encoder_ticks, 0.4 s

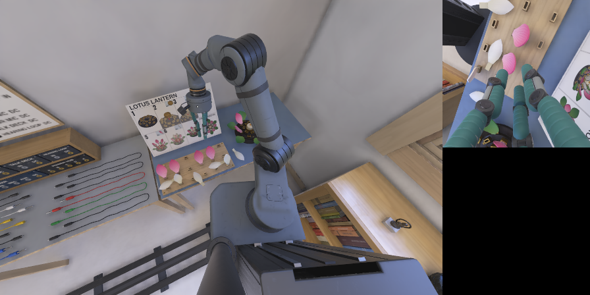R joints 8 -48 31 95 -11 83 15, 412 221 165, -34 0 -94, 9 100 -4, 24. Torso joints 692. Base. Head -4 61. Camera 5 164 760, 48 -3 -88, -7 -100 0
2141,1507,2396,3134,1925,2997,2216,24,692,0,0,2048,2002,2743

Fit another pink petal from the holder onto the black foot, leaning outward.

1971,1534,2556,3024,1813,3063,2389,24,692,0,0,2048,2001,2742
